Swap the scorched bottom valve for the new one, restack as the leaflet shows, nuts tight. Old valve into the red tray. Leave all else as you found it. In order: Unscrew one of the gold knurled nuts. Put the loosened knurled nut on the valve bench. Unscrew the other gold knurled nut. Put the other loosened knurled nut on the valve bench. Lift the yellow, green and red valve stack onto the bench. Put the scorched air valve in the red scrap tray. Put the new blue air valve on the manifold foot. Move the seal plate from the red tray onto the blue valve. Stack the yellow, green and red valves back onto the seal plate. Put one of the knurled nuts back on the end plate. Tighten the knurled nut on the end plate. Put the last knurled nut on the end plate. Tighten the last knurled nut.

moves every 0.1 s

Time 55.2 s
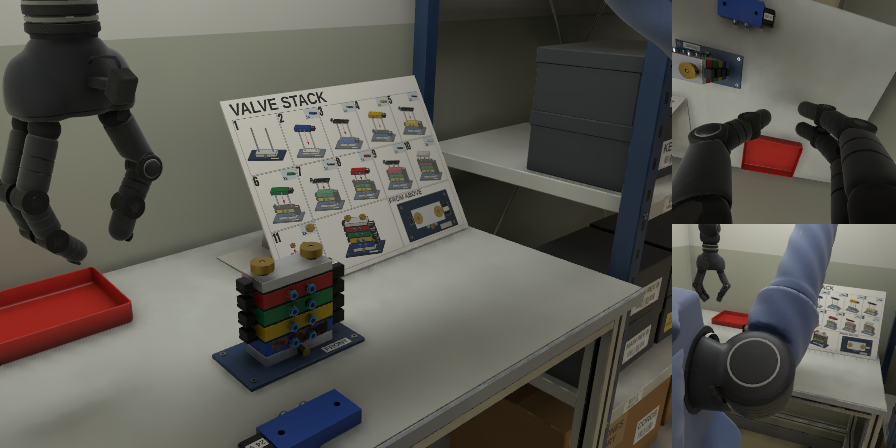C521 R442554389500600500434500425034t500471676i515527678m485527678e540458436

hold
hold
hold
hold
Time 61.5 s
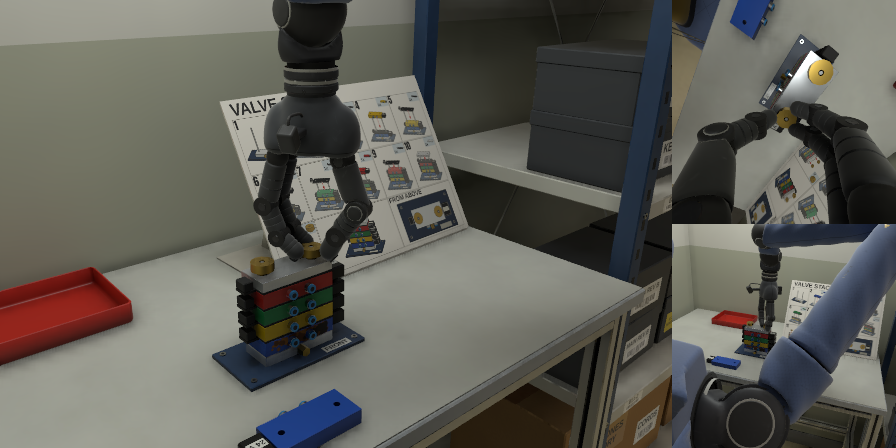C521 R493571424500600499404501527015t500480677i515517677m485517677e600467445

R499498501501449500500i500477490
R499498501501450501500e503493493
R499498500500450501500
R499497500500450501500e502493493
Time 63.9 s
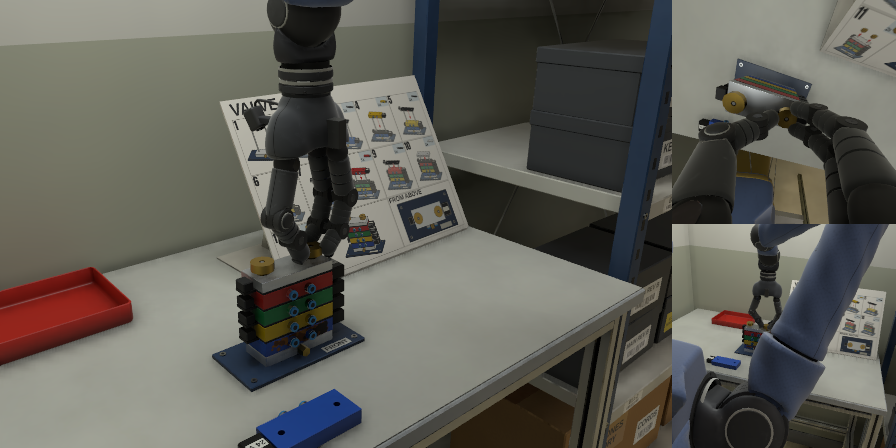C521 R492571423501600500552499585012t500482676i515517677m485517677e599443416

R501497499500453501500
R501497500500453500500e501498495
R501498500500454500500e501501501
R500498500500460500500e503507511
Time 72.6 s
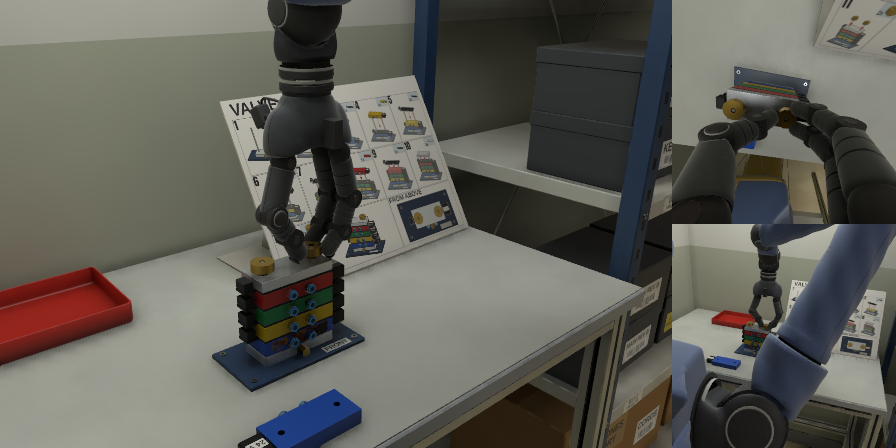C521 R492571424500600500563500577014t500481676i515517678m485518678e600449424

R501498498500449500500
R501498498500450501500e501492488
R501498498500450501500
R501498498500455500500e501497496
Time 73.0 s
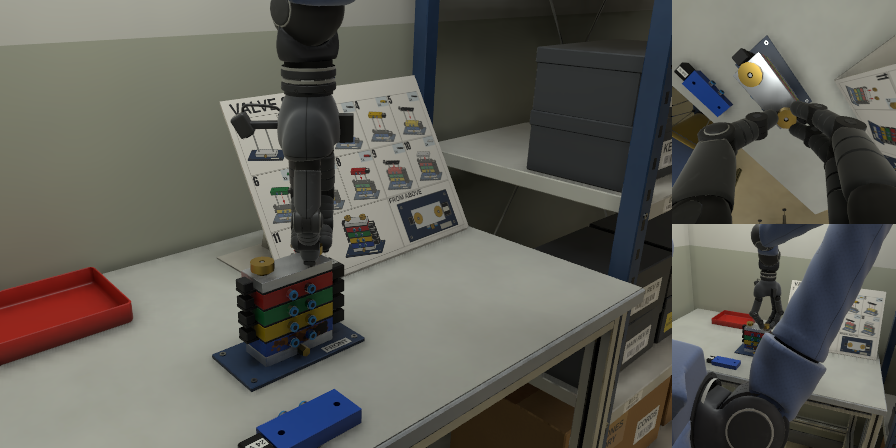C521 R492571423500600500493500600014t500481676i515517678m485518678e600444417

R501498499500463500500e502508512
R501498499500476500500t500515494i500486494e503511518
R500498499500489500500
hold
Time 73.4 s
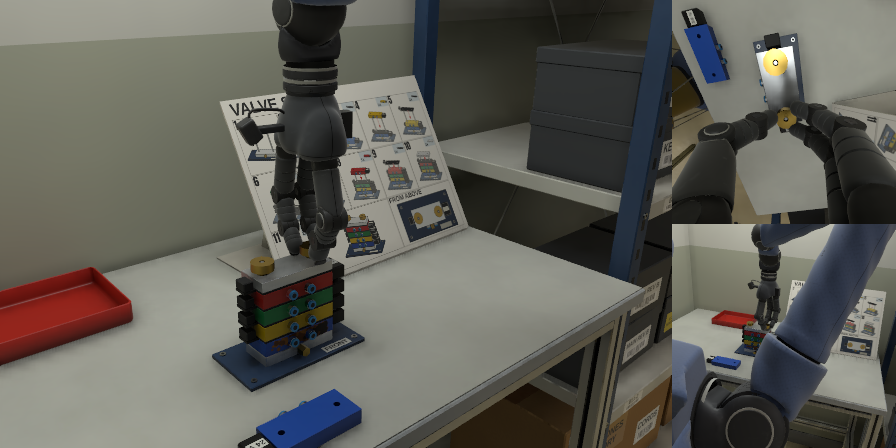C521 R493571424500600500457500590014t500481676i515517678m485517678e601446421

R500498498
hold
Rt500508497i500493498m500494498e500504506
Rt500499500i500499500m500499500e501507510
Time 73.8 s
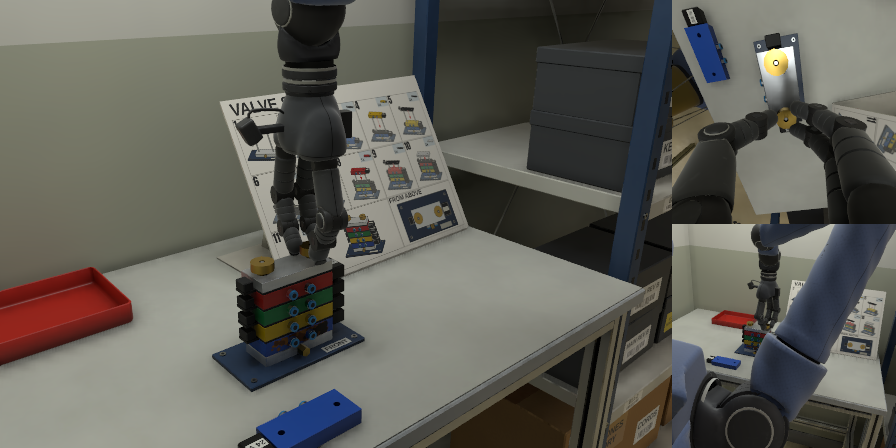C521 R493571424500600500456500590015t500480676i515517678m485518678e601447421

R500498498500502500500t500498500i500501500m500501500e501509512
R500497498500505500500t500497500i500502500m500503500e500510513
R500497498500513500500t500497500i500504500m500504500e500516522
R499497498500523500500t500496500i500506499m500505499e499527535
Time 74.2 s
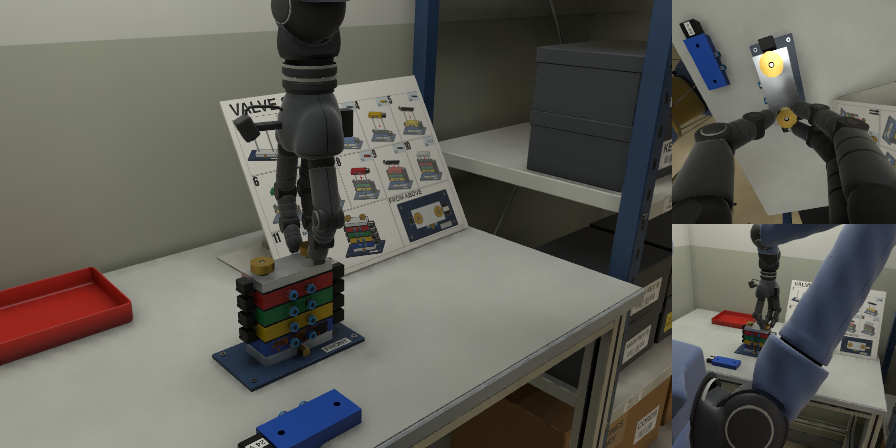C521 R493570423500600500469500595022t500477676i515521678m485522678e602451427

R499498499500534500500i500506499m500504499e498530536
R499499499500543500500t500498500i500504500m500503500
R499498498500549500500m500501500
R499498498500550500500t500499500
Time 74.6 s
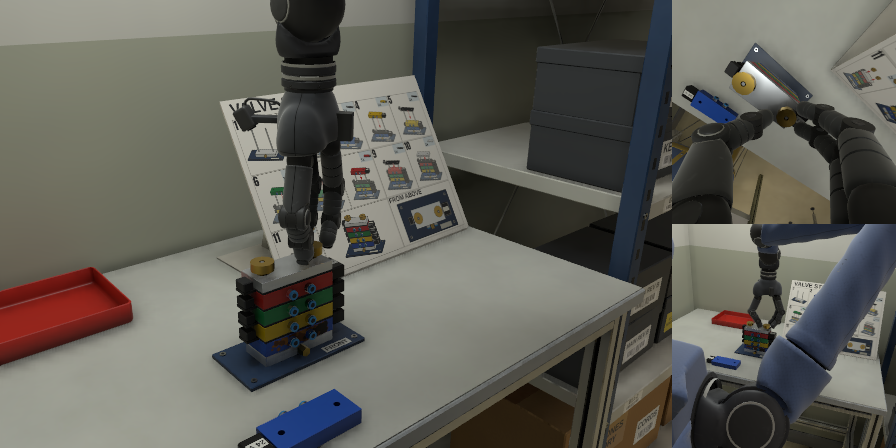C521 R492570423500600500533500594029t500474676i515526678m485525678e601460438

R499499499500550499500e496509509
R499499500499550499500i500499500
R499499499500550500500e498508509
R500499500500550500500
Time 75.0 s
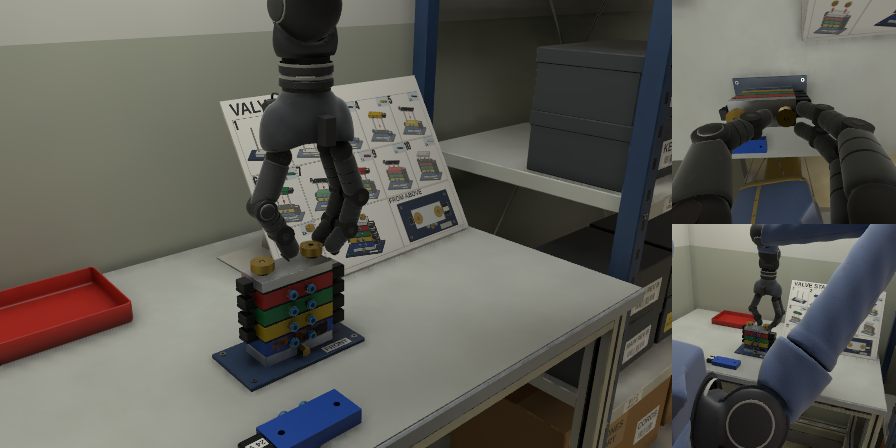C521 R492570424500600500588500547029t500474676i515525678m485525678e600464442

R500499499500548500500e500502503
R499499500500547500500
R499498499500546500500e499504504
R500499500500548500500
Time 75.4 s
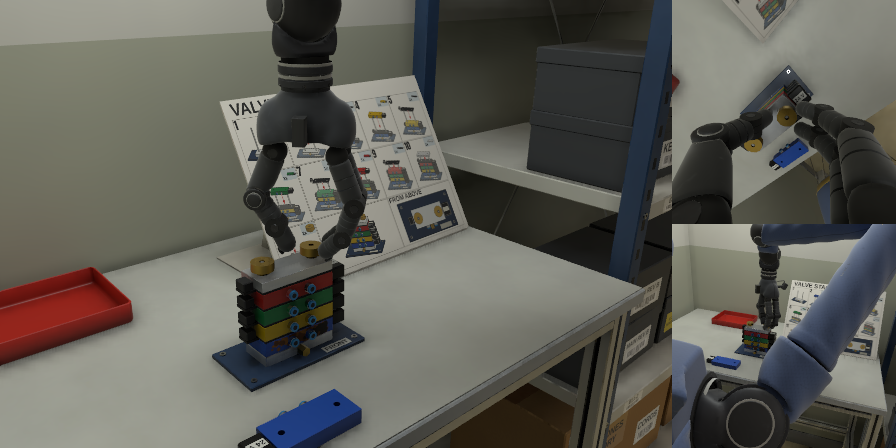C521 R491570424500600500597500478029t500474676i515525678m485525678e599465443

R501499500500550500500e500509508
R501499500500550500500
R501499500500550500500e499509508
R501498499500549500500
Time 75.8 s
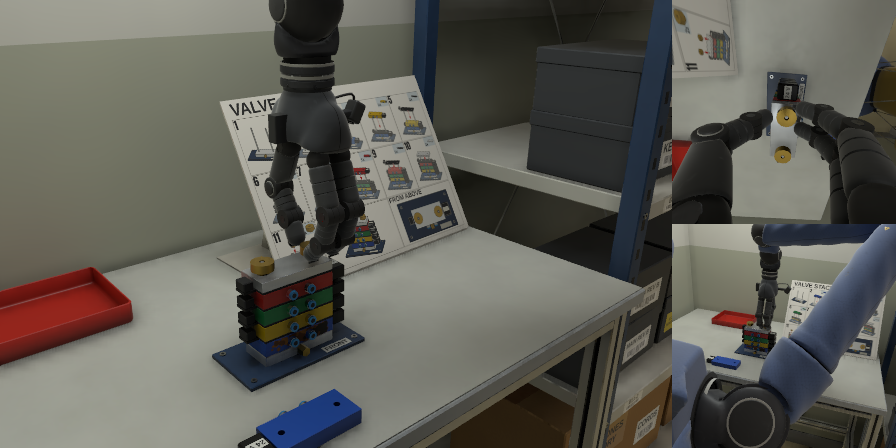C521 R492570425500600500557500418029t500474676i515525678m485525678e599469446

R501499499500548500500e499508507
R501499499500547500500
R501498498500547500500e499508506
R501499498500548500500
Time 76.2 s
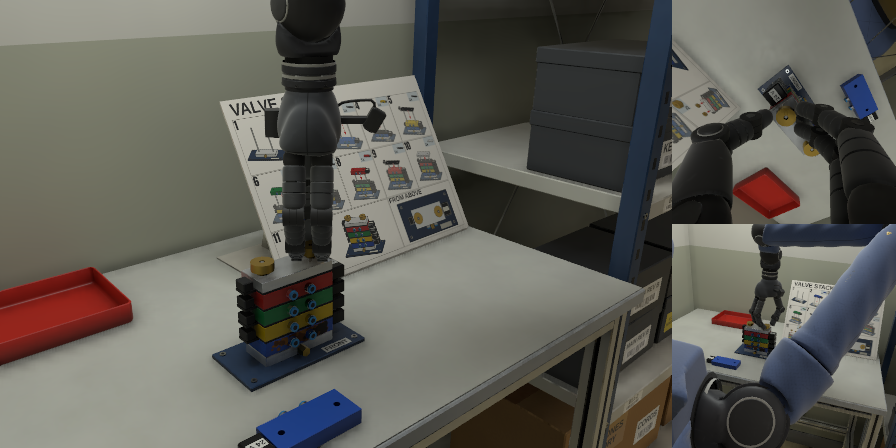C521 R492570425500600500489500401029t500474676i515525678m485525678e599472449

R502499498500548500500e499507506
R501499499499546500500
R501498498499545500500e502496497
R501499498500546500500e503492493
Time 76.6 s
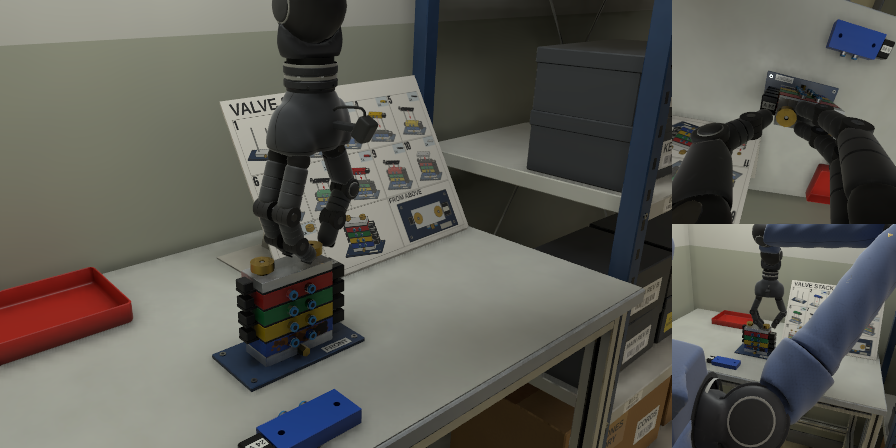C521 R493570425500600500428500431029t500474676i515525678m485525678e599473450

R501498496500547500500
R501499497500547500500e500506505
R501499499500547500500
R500500498500540500500e500501501
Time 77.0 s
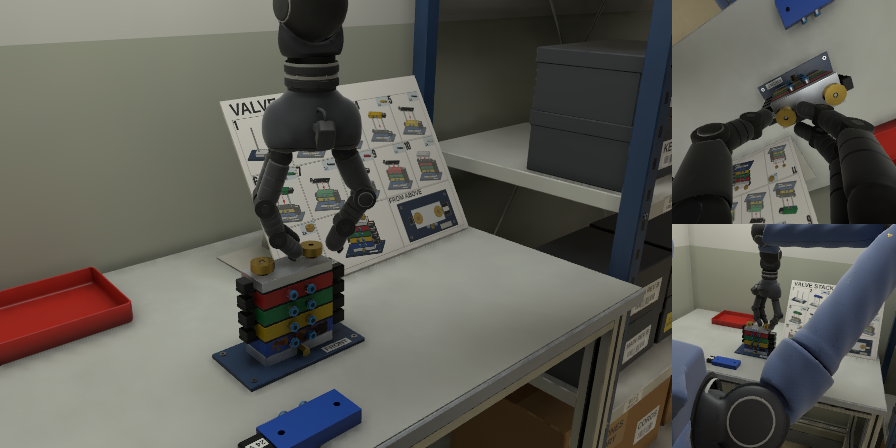C521 R493570424500600500400500493029t500474676i515525678m485525678e599473450

R500501497500529500500e502494495
R500500497500516500500e503492494
R500500498500506500500
hold
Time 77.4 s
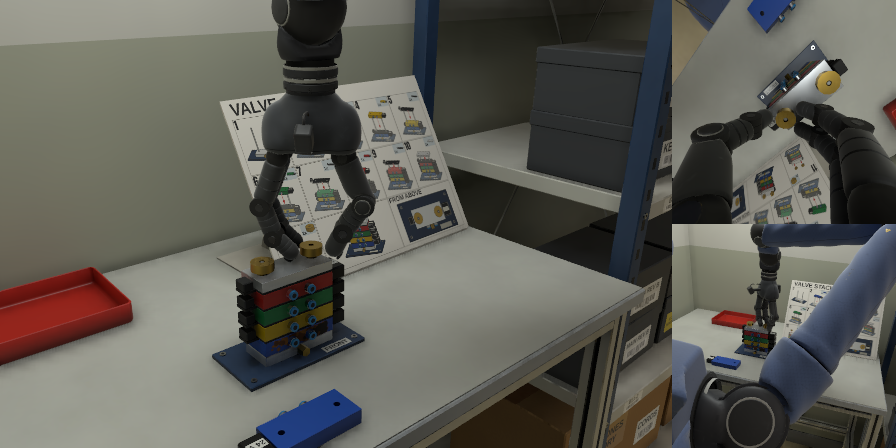C521 R493571424500600500401500513029t500474676i515525678m485525678e599470448

hold
hold
hold
Rt500505500i500495500m500496500e503498498
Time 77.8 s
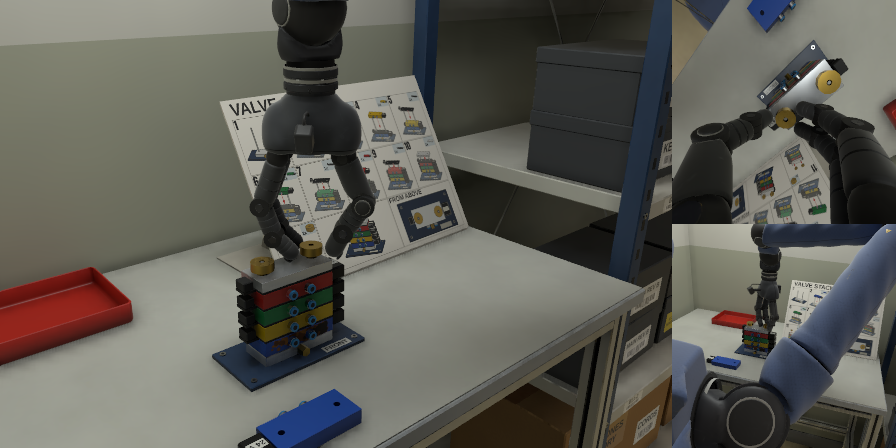C521 R493571424500600500401500513029t500474676i515525678m485525678e599470448

R500498499e503494495
R501498499t500505500i500495500e503493494
Rt500505500i500495500m500496500e503493494
R500499499500499500500t500499500i500499500m500496500
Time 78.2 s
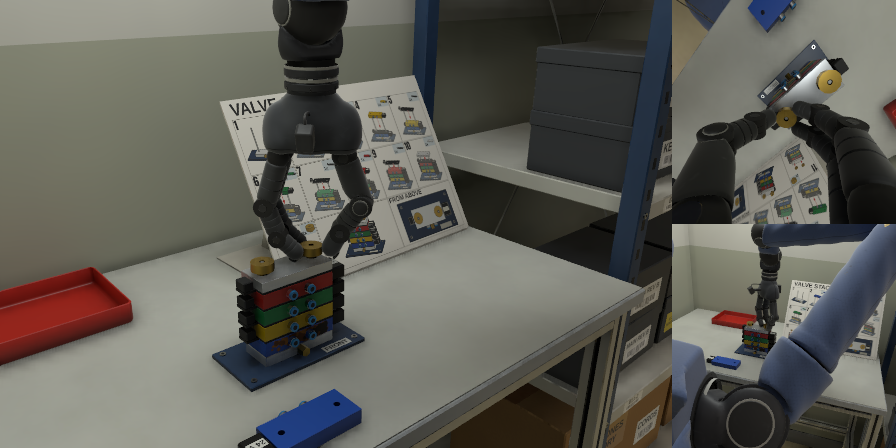C521 R493571424500600500401500513020t500479677i515520679m485521678e600467445

R500499499500496500500t500501500m500501501
R500499499500487500500t500507498i500494498m500497499
R500499499500477500500t500513495i500490496m500493497
R500499499500466500500t500510496i500492497m500494497
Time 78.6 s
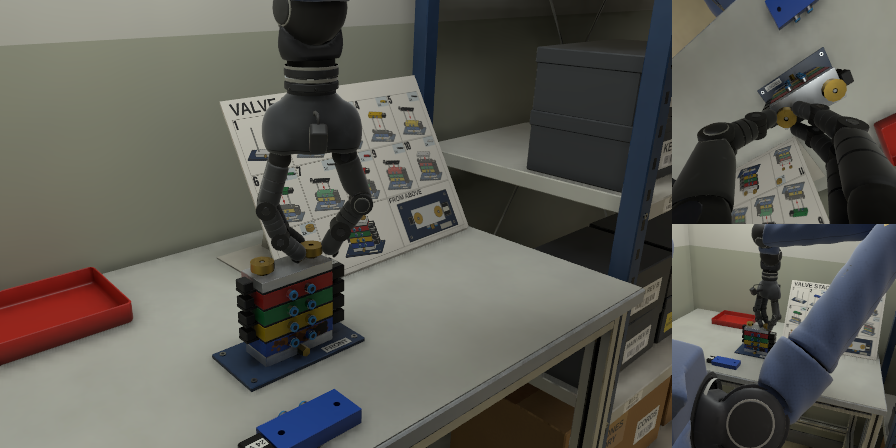C521 R493571424500600500401500488017t500480676i515519678m485520677e601466444

R499498500500457500500t500512495i500490496m500493497
R499498500501453500500t500513495i500489496m500492497
R499498500501453500500t500516494i500487496m500490497e501496496
R499498499500452500500t500517493i500486495m500490497
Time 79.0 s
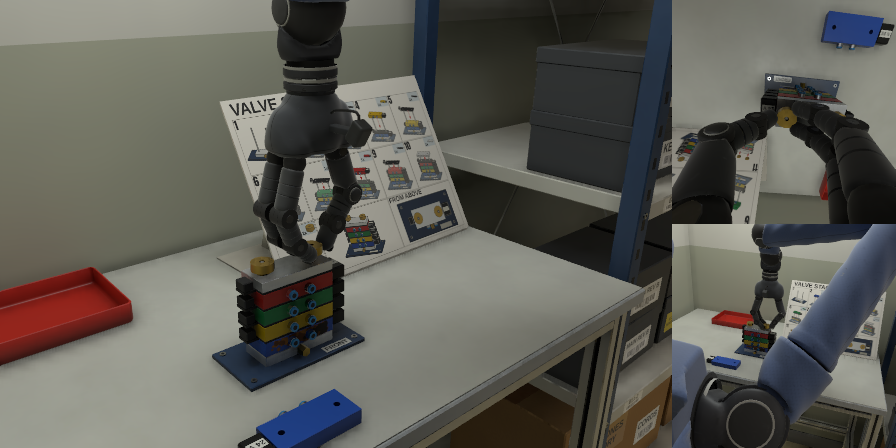C521 R493571425500600500431500428016t500480676i515519678m485519677e601465443

R499498499500452500500e502493493
R499498499500452500500
R499498499501452500500e501492493
R499498499501452501500
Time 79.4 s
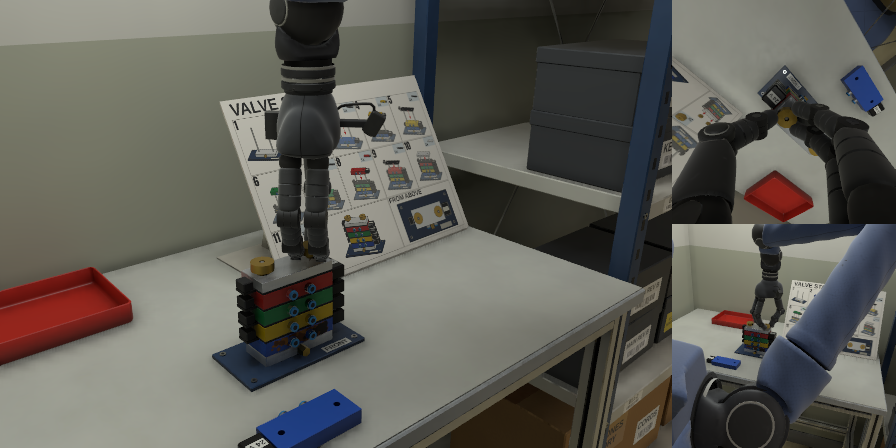C521 R492571425500600500496500400016t500481676i515519678m485519677e601461439

R499498498501452500500e501492492
R499498498500451500500
R499498498500451500500e500492490
R499498498500451500500
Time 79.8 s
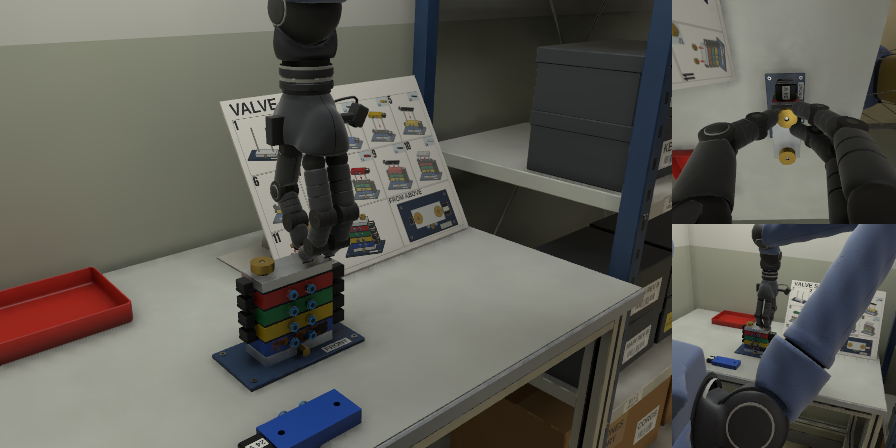C521 R492571425500600499563499423016t500481676i515519678m485519677e601458435

R500498498501450500500e500491490
R500498498501449501500
R500498498500450501500e501491490
R500498498500450500500
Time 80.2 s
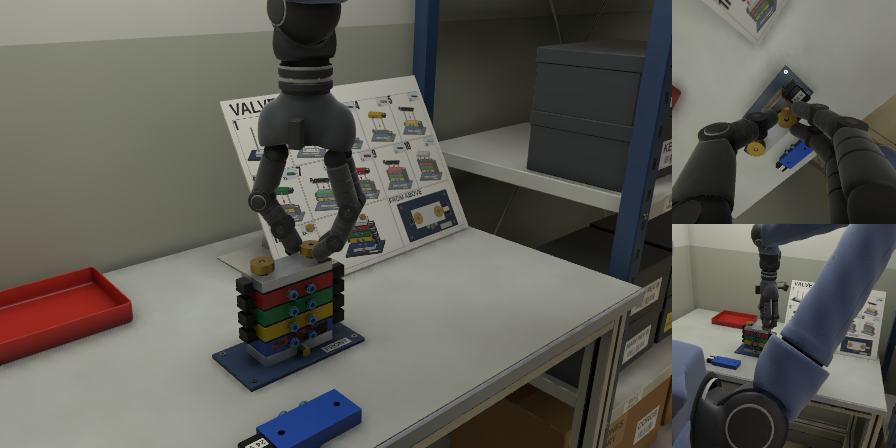C521 R491571424500600499599500486015t500481676i515519678m485519677e600454430

R500498498501449500500
R501498498501449501500e501492488
R501498498500450501500
R501498498500450500500e500492488
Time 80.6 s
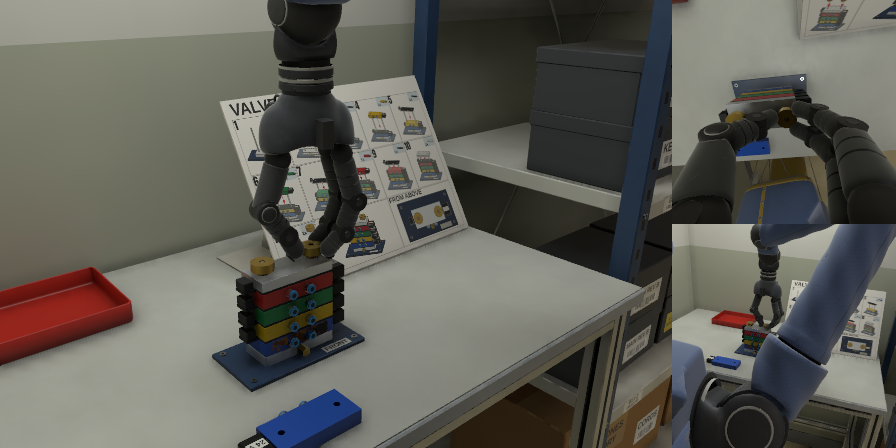C521 R492571424500600500582500557015t500481676i515519678m485519677e600449425

R501498499500449500500
R501498499500449500500e500491487
R501498499500450501500
R501498499501450501500
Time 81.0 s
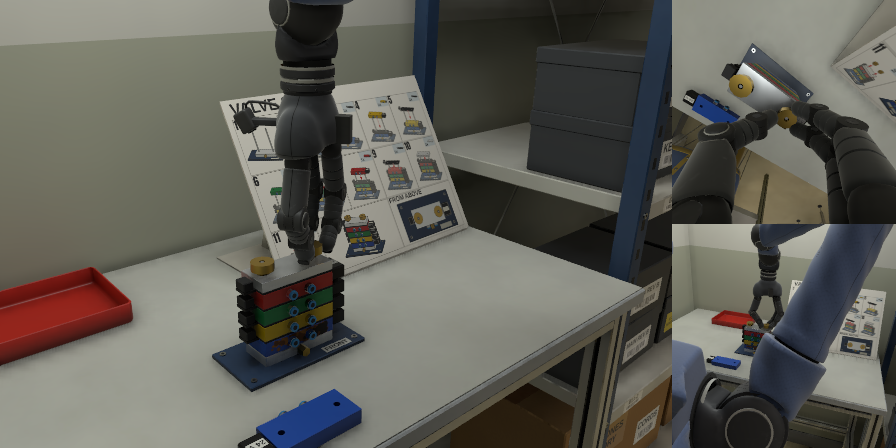C521 R492571423500600500520500598015t500481676i515518678m485518677e600445419

R501498500501450500500e499491485
R501498499500455500500e499495493
R500498499500463500500e502506510
R500498500500476500500e503510517
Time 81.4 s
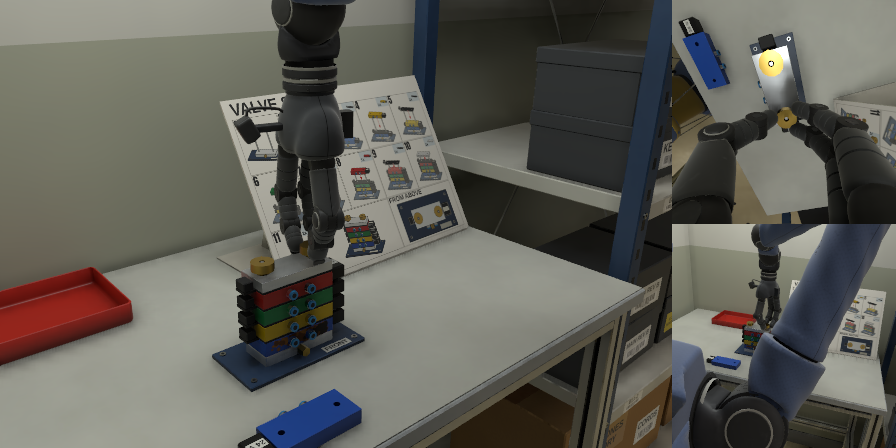C521 R493571424500600500460500592015t500481676i515518678m485518677e600444417

R500498500500489500500
hold
hold
Rt500512495i500491497m500493498e500505508
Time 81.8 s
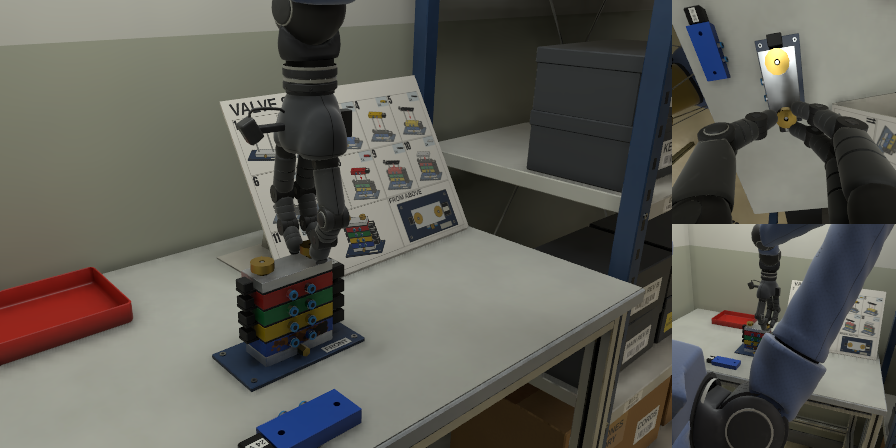C521 R493571424500600500455500589015t500480676i515518678m485518677e601445419

R499498499500502500500t500504498i500497499m500498499e501508512
R499498499500504500500t500499500i500501500m500501500e501509514
R499497498500508500500t500498500i500502500m500502500e501511516
R499496498500518500500t500498500i500504500m500503500e501521529
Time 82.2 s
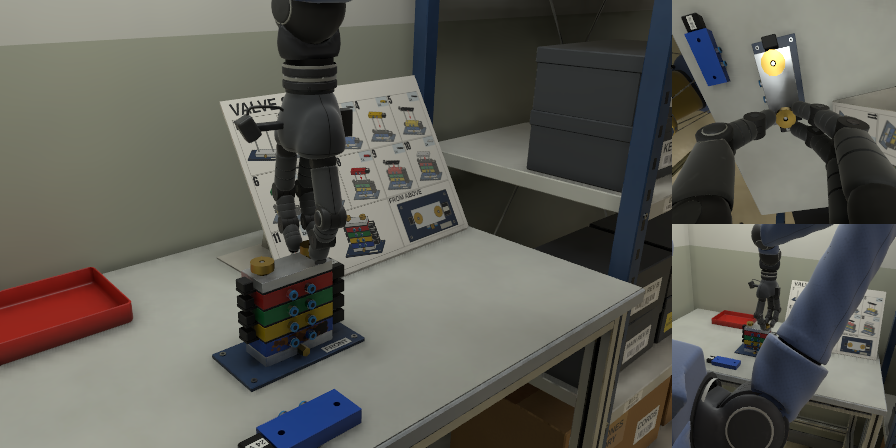C521 R493570424500600500463500593020t500478676i515520678m485520677e601449424

R499497498500529500500t500497500i500504500m500504500e499530539
R499498499500539500500
R499499499500545500500t500498500i500502500
R499498498500547499500t500498500i500502500
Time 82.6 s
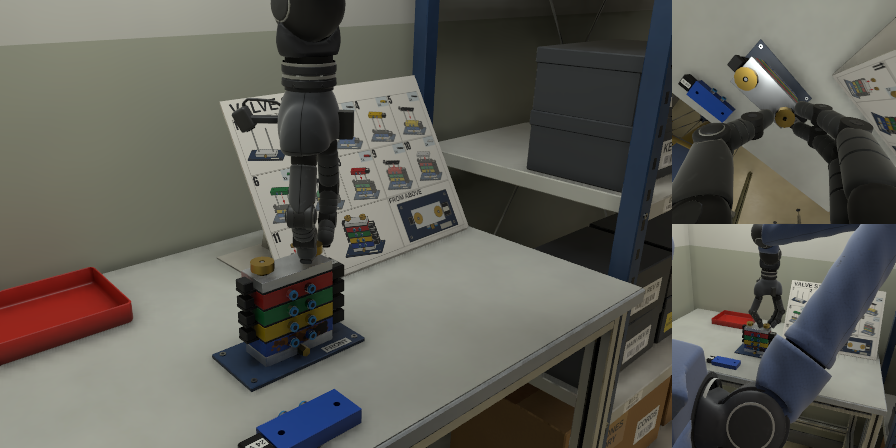C521 R492570424500600500522500598026t500475676i515523678m485523677e601458436

R499498498500548499500m500501500
R499499499500549500500
R499500500500549500500e498510509
R500499500500550500500
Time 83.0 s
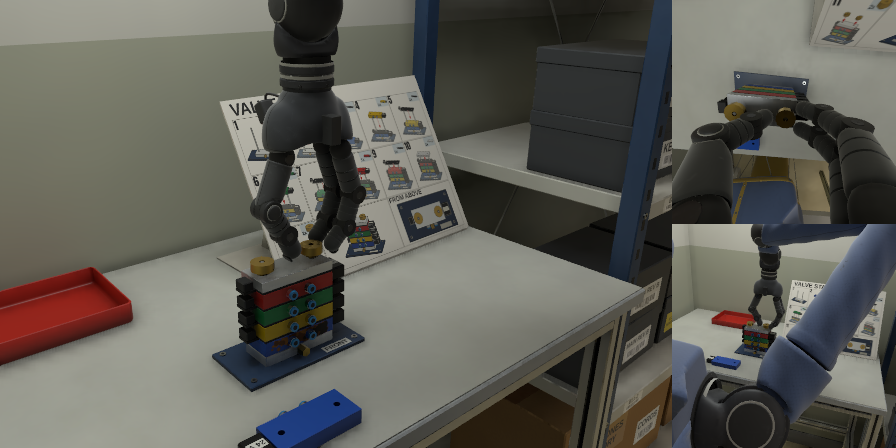C521 R492570424500600500581500558028t500474676i515525678m485524677e600462440

R500498499500550500500
R500499499500548500500e498508509
R500499500500545499500e497504505
R499498499500545500500m500501500e499500501
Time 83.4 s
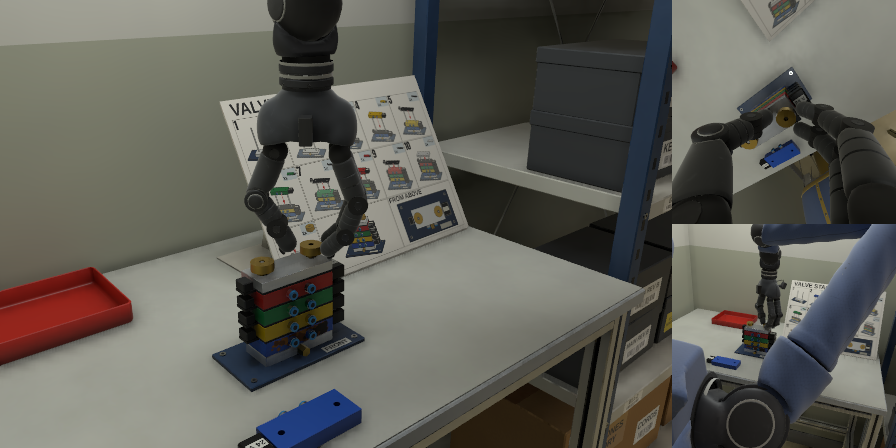C521 R492570424500600500600500492028t500474676i515525678m485524677e600465443

R500499499500546500500
R501499500500548500500e500507506
R501499501500548500500
R501498499500548500500e499508507
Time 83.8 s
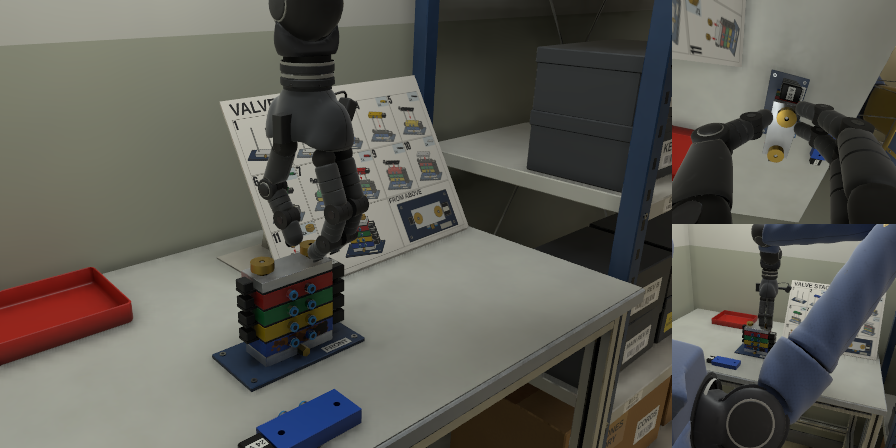C521 R492570425500600500570500429029t500474676i515525678m485525678e600467445

R501499499500547500500
R501499499500547500500e499508508
R501499499500548500500
R501499498500548500500e499508507
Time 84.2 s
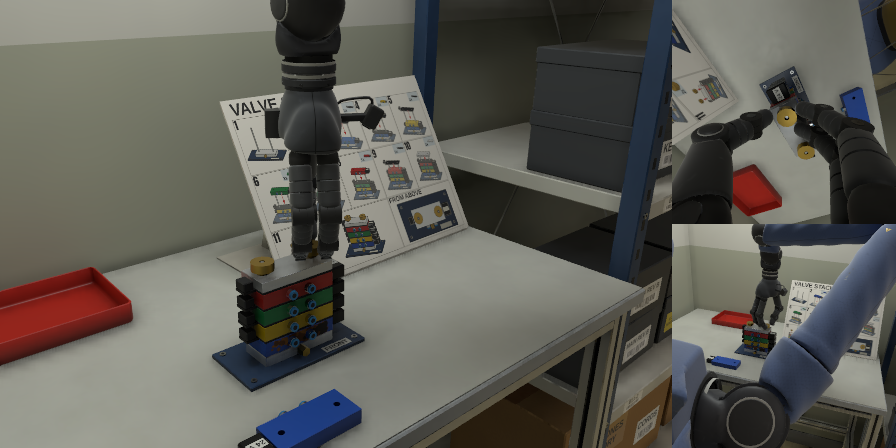C521 R492570425500600500506500400029t500474676i515525678m485525678e600470447

R501499498500548500500
R501498498500548500500e500508506
R501499498499548500500
R501499498499547500500e500508506
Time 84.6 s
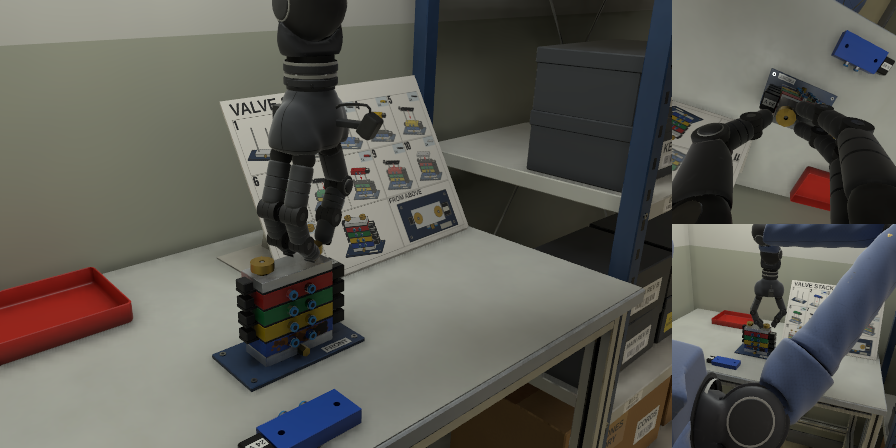C521 R493570425500600500439500421029t500474676i515525678m485525678e599473450

R501499498500546500500e500501501
R501498498500545500500e502492494
R501498497500545500500e502495496
R501499497500546500500
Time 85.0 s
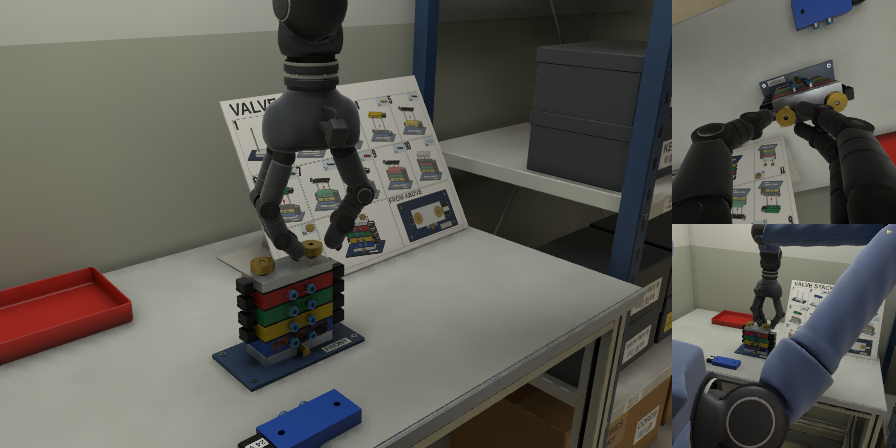C521 R493570424500600500403500477029t500474676i515525678m485525678e600471448

R500500498500541500500e500503503
R500501499500529500500e502494495
R500501497500517500500e503492493
R500499497500507500500
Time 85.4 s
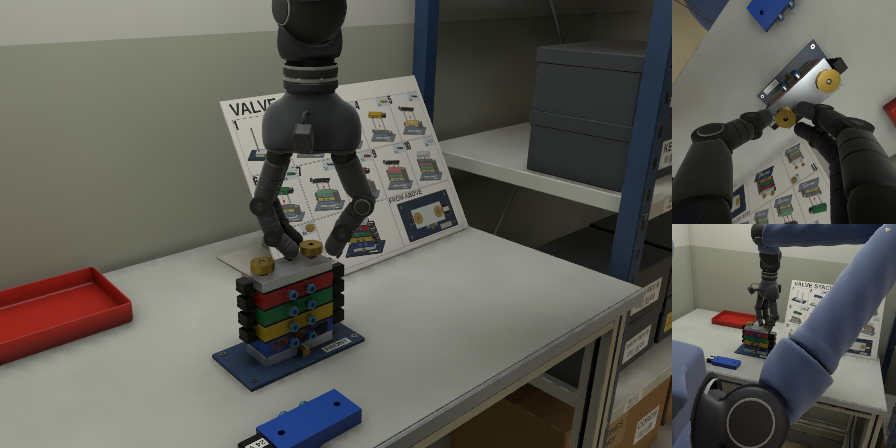C521 R493571424500600500401500515029t500474676i515525678m485525678e600469447

hold
hold
hold
hold
R501499498t500504500i500496500m500497500
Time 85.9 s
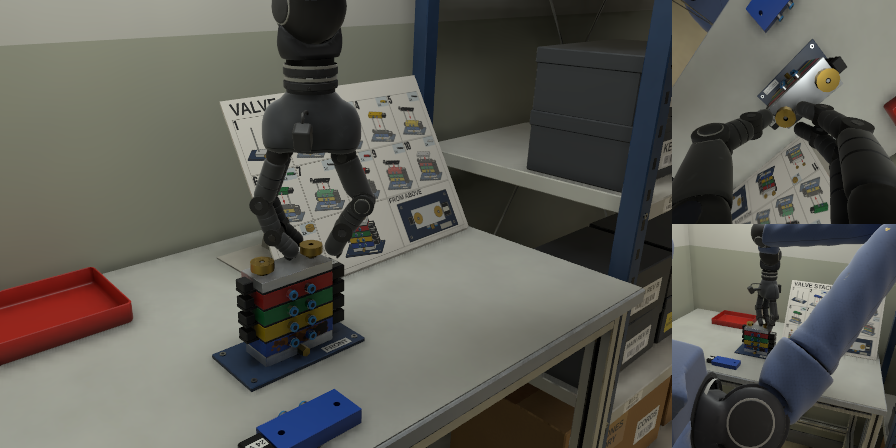C521 R493571424500600500401500515029t500474676i515525678m485525678e600469447

R501499499t500505500m500496500
Ri500496500
Rt500505500i500495500m500496500
R500499498500498500500t500499500i500501500m500496501
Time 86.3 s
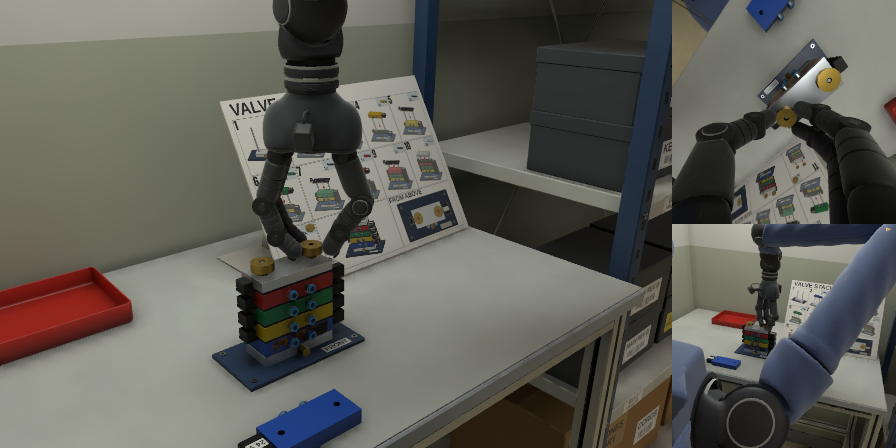C521 R493571424500600500401500515021t500478677i515521678m485521678e600469447

R500499498500496500500t500499500i500501500
R500499499500488500500t500504499i500497499m500499500
R500499499500478500500t500511497i500491498m500495498e502498499
R500499499500466500500t500515495i500488496m500491496
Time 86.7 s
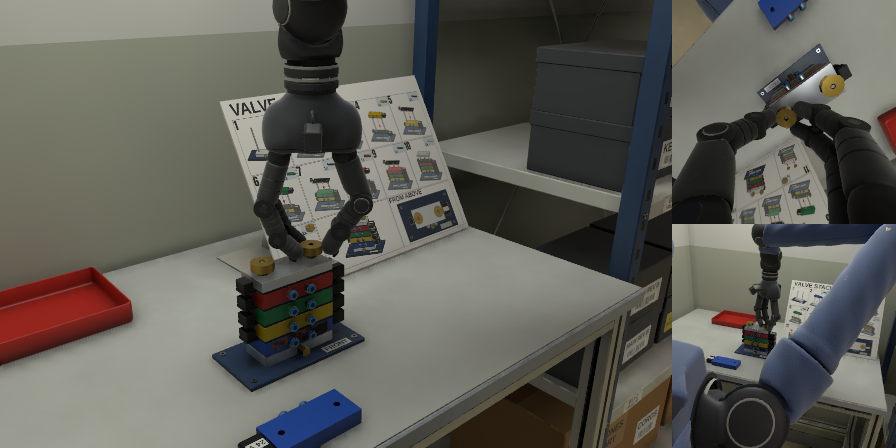C521 R493571424500600500400500497018t500480676i515521678m485519678e600469446

R500498499500456500500t500515494i500487496m500490496e502495495
R499498500500453500500t500516493i500487495m500489495
R499498500501452500500e502493494
R499498499501452500500m500489496
